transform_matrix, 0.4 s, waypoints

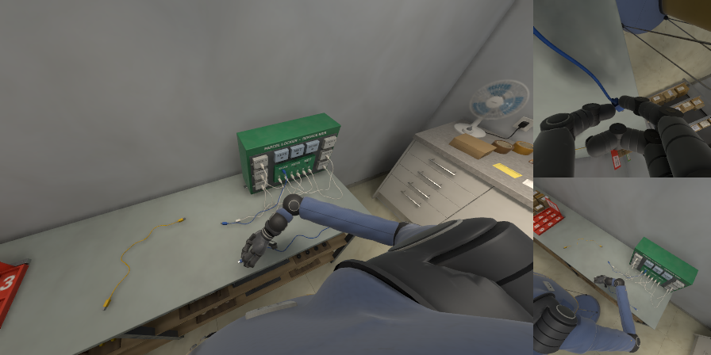R 426 -50 74, -5 67 -74, -88 32 35, 0, tips 0 -22 168, 15 4 172, -15 -25 119. Base. Head -24 47. Camera 127 -40 926, 62 -27 -73, -40 -92 0
matrix: -0.471 -0.880 -0.055 0.426 -0.670 0.317 0.671 -0.050 -0.574 0.353 -0.739 0.074; gripper: 0.000; thumb: 0.000 -0.022 0.168; index: 0.015 0.004 0.172; middle: -0.015 -0.025 0.119
base: 0.000 0.000 0.000
head: -0.412 0.819

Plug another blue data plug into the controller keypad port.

matrix: -0.473 -0.880 -0.048 0.440 -0.650 0.312 0.693 -0.009 -0.594 0.359 -0.720 0.220; thumb: 0.000 -0.010 0.162; index: 0.015 -0.011 0.164
